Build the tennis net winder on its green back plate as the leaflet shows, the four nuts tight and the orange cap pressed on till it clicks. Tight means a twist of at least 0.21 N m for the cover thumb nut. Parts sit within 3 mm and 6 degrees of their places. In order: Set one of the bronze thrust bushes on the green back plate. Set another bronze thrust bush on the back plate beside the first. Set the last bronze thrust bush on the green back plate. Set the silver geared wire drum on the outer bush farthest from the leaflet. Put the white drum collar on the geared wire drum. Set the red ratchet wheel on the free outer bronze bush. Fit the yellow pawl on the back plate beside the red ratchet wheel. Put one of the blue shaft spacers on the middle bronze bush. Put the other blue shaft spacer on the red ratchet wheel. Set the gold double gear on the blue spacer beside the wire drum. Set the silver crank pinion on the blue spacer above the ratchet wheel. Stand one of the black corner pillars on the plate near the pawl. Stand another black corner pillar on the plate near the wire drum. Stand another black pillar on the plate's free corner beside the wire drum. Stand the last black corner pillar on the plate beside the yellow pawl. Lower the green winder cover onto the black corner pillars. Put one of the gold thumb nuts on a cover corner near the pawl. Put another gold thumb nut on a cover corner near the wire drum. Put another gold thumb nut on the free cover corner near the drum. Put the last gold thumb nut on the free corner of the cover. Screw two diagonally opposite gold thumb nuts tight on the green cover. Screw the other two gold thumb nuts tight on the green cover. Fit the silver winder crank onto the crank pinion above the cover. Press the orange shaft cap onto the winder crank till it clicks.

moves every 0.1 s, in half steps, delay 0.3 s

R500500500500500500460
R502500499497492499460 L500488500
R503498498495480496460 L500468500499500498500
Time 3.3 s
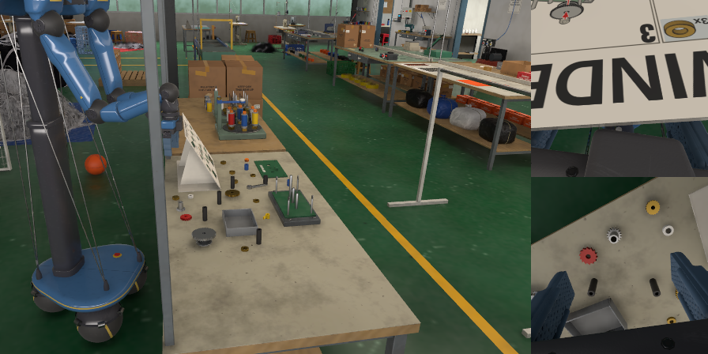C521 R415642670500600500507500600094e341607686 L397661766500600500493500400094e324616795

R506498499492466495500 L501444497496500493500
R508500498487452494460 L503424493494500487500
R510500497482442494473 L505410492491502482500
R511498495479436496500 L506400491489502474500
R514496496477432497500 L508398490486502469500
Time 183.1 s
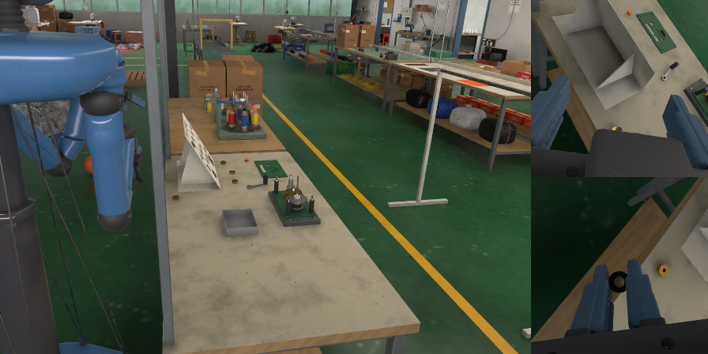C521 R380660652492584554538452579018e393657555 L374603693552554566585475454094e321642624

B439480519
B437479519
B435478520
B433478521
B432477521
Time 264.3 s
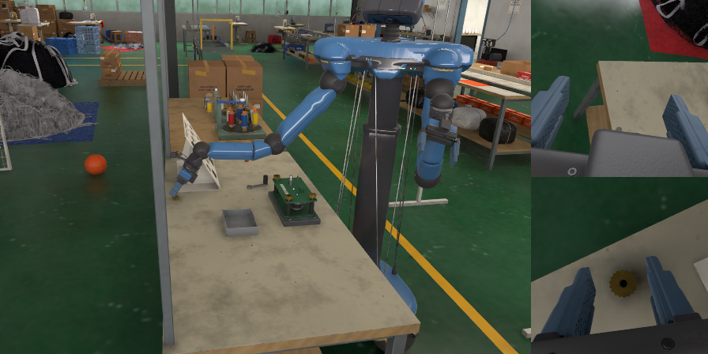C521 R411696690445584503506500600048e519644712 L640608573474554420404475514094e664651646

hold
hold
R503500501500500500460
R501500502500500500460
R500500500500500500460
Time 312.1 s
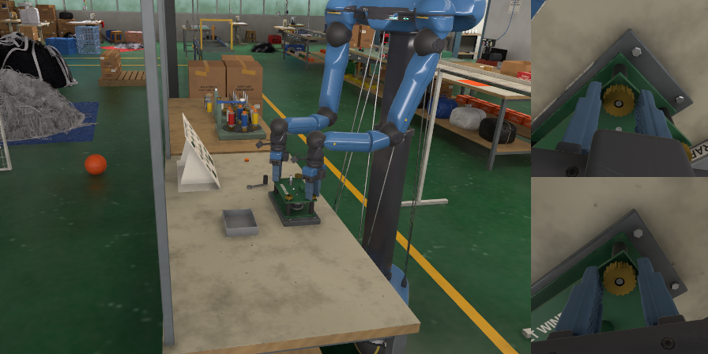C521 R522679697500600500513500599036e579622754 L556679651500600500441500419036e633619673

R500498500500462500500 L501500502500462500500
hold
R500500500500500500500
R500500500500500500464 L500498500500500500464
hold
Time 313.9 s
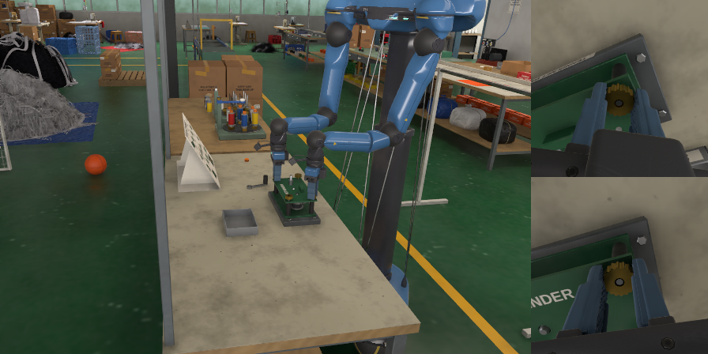C521 R522679698500600500499500600026e579622754 L556679651500600500453500412026e633619674

R502498499500610500500 L500500500502608499500
R502498499500610500500 L500500500500608500500
R502498499500610500500 L500500500500608500500
R502498499500610500500 L500500500500608500500
R502498499500610500500 L500500500500608500500
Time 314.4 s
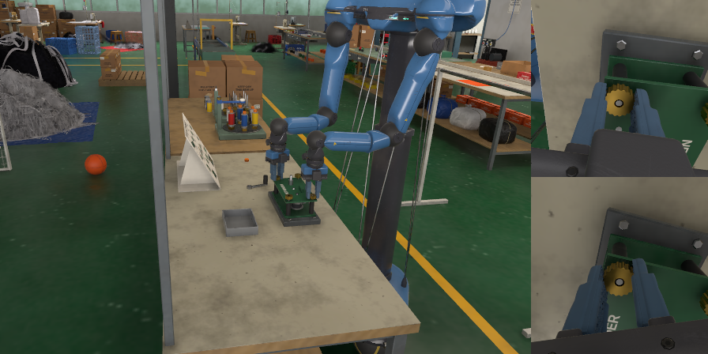C521 R522679698500600500586500551026e579622754 L556679651500600500400500496026e633619674

R502498499500608500500 L500500500500608500500
R502498499500610500500 L500500500500610500500
R502498499500610500500 L500498500500608500500
R502498499500610500500 L500498500500608500500
R500498500500610500500 L500498500500610500500
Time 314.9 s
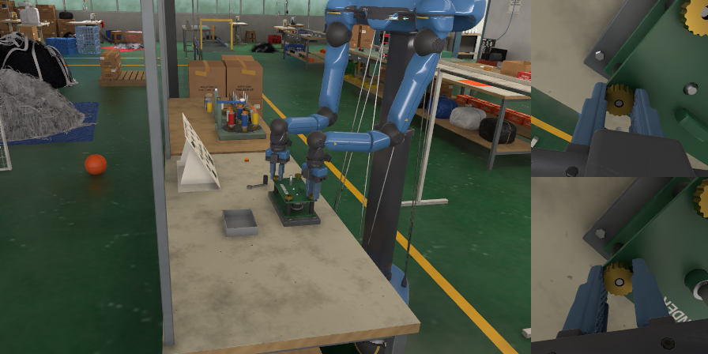C521 R522679698500600500588500452026e579622754 L556679651500600500446500584026e633619674

R500498500500608500500 L500498500500610500500
R500498500500608500500 L500498500500608500500
R500498500500608500500 L500498500500608500500
R500498500500608500500 L500498500500608500500
R500498500500608500500 L500498500500608500500
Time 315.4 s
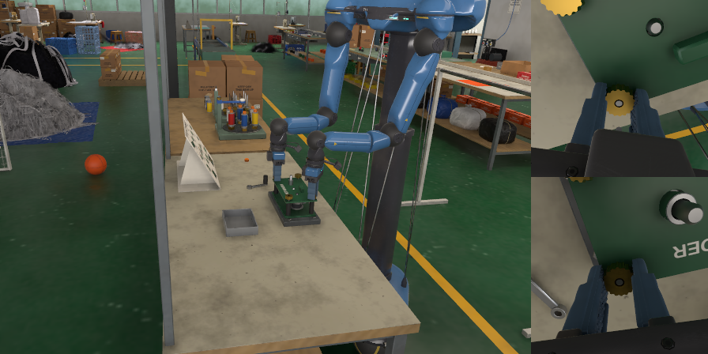C521 R522679698500600500502500400026e579622754 L556679650500600500546500589026e633619674

R500498500500610500500 L500498500500608500500
R500498500500610500500 L500498500500610500500
R500498500500610500500 L500498500500610500500
R500498500500610500500 L500498500500610500500
R500498500500586500500 L501498502500586500500
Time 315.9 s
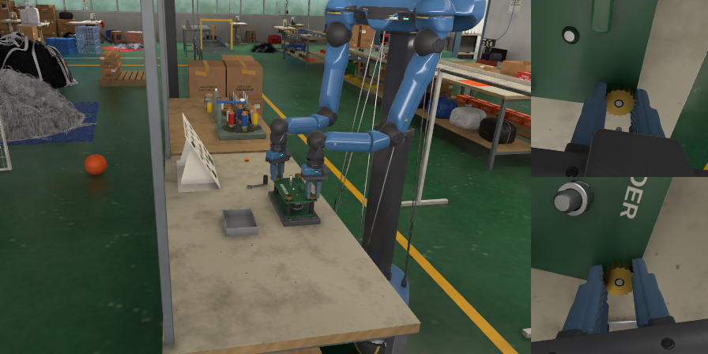C521 R522680697500600500415500447026e579622754 L556679650500600500600500507027e633619673

R500498500500542500500 L501500502500542500500
hold
hold
hold
hold
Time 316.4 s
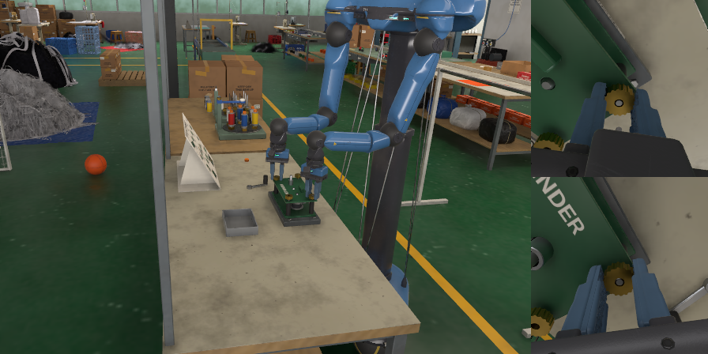C521 R522679697500600500401500514027e579622754 L556679650500600500581500441027e633619673

hold
L501504502
hold
hold
R500498500500520500500 L501504502500520500500
R500498500500536500500 L501504502500538500500
R501498502500528500500 L501504502500528500500
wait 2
L500502500500502500500
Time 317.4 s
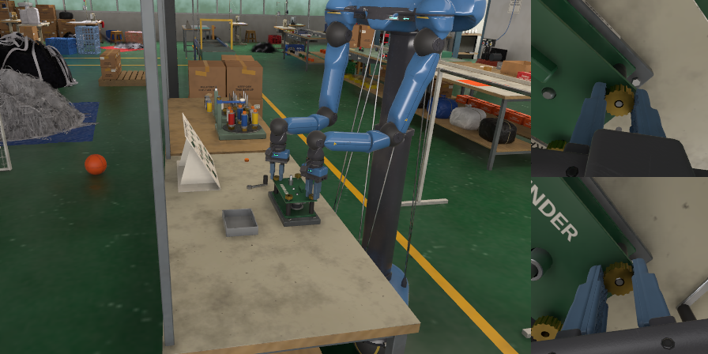C521 R522679697500600500404500529027e579622754 L556679651500600500571500429027e633619674

hold
R500500500500500500514 L500502500500502500514
R500500500500500500509 L500502500500500500509
L500502500500500500500
hold
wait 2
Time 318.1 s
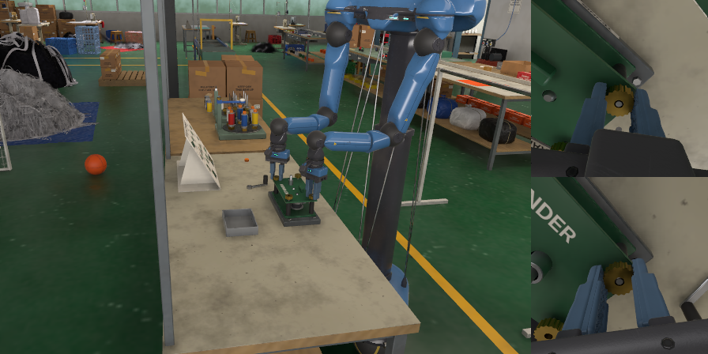C521 R522679697500600500405500531027e579622754 L556679651500600500569500428029e633619674

R503488501 L500490500
R503468501500498500500 L500472500
R505464501500482500500 L497466499500486500500
R511474503500456500500 L490472499500462500500
R516484504500436500500 L485480498500442500500
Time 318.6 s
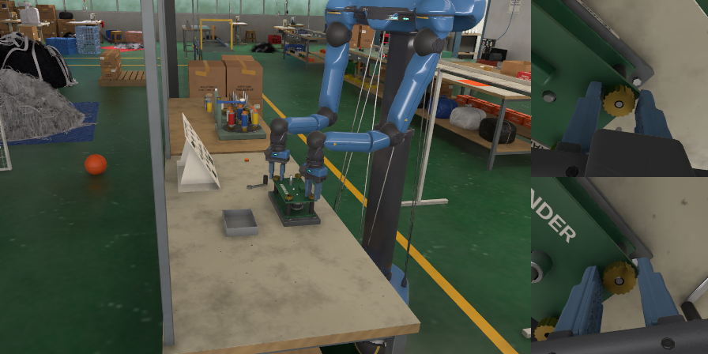C521 R522678697500600500405500531036e579622754 L556678651500600500569500428036e633619674

R518490503502428499500 L481488495500432500500
R518492503502424499500 L479494496500428500500
R519494505500422500500 L479494496500426500500
R519496505500424500508 L482494497500428500508
R519498505500424500500 L482496497500428500500
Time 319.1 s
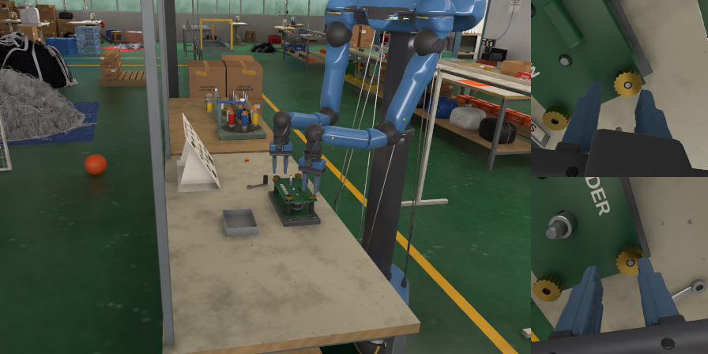C521 R525672698500600500401500488036e580622755 L553672650500600500592500460036e630618673

R519496505500422500500 L479498496500428500500
R519498505500422500500 L479498496500428500500
R519500505500424500500 L482498497500426500500
R519498505502424499500 L482498497500426500500
R519498505502424499500 L481498495500428500500
